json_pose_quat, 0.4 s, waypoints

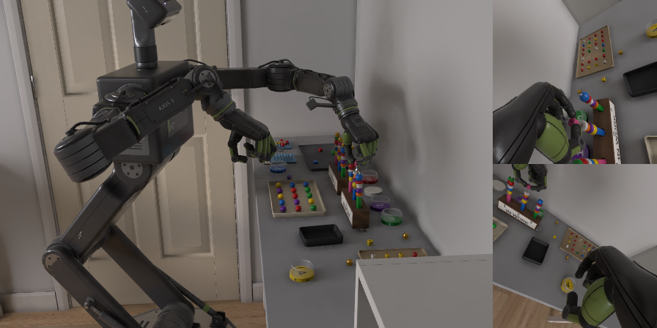R 390 -286 238, 0 1 -100, 99 16 0, 13, tips 17 27 106, 18 67 107, 7 44 74, -10 40 66, -21 39 60. L 612 -13 147, 3 -2 -100, -65 76 -4, 2, tips 17 -34 106, 18 -59 107, 6 -43 71, -10 -41 63, -22 -40 57. Base. Camera 673 -1431 660, -24 91 -34, 97 24 -4
{"right": {"position": [0.390, -0.286, 0.238], "rotation": [0.002, -0.649, -0.761, -0.004], "gripper": 0.013, "thumb": [0.017, 0.027, 0.106], "index": [0.018, 0.067, 0.107], "middle": [0.007, 0.044, 0.074], "ring": [-0.010, 0.040, 0.066], "little": [-0.021, 0.039, 0.060]}, "left": {"position": [0.612, -0.013, 0.147], "rotation": [0.009, -0.347, 0.938, -0.016], "gripper": 0.002, "thumb": [0.017, -0.034, 0.106], "index": [0.018, -0.059, 0.107], "middle": [0.006, -0.043, 0.071], "ring": [-0.010, -0.041, 0.063], "little": [-0.022, -0.040, 0.057]}, "base": [0.000, 0.000, 0.000]}

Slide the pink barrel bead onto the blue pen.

{"right": {"rotation": [0.001, -0.649, -0.761, -0.004], "ring": [-0.010, 0.041, 0.065]}, "left": {"position": [0.611, -0.012, 0.136], "gripper": 0.001, "thumb": [0.017, -0.034, 0.105], "index": [0.018, -0.058, 0.107], "little": [-0.021, -0.040, 0.056]}}
